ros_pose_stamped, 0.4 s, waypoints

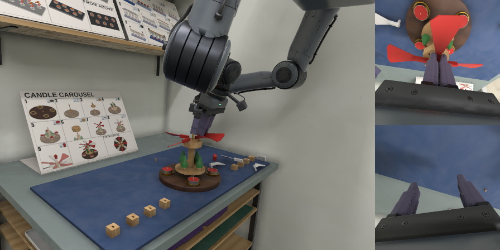R 519 -234 970, 14 10 -98, -57 82 0, 74. L 308 3 1036, 31 1 -95, -3 100 0, 7. Base. Camera -136 644 1203, 61 -77 -19, -77 -63 7
right_pose: {position: {x: 0.5186, y: -0.2343, z: 0.9701}, orientation: {x: -0.300, y: 0.950, z: 0.025, w: 0.083}}
right_gripper: {position: 0.0740}
left_pose: {position: {x: 0.3083, y: 0.0033, z: 1.0357}, orientation: {x: -0.012, y: 0.987, z: 0.004, w: 0.159}}
left_gripper: {position: 0.0067}
base: {forward: 0.0000, left: 0.0000, turn_left: 0.000}

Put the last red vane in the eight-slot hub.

right_pose: {position: {x: 0.5184, y: -0.2344, z: 0.9701}, orientation: {x: -0.300, y: 0.950, z: 0.025, w: 0.083}}
left_pose: {position: {x: 0.3074, y: 0.0026, z: 1.0335}, orientation: {x: -0.012, y: 0.987, z: 0.000, w: 0.162}}
left_gripper: {position: 0.0000}
base: {forward: 0.0001, left: 0.0000, turn_left: 0.000}
